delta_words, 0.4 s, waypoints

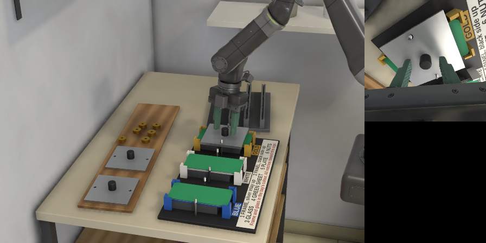R 109 874 1607, -9 99 -10, 76 1 -64, 50. Base. Camera 948, -1 47 88, 100 2 0

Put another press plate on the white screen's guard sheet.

R left 38 up 26 near 9 cw 8 tipright 1
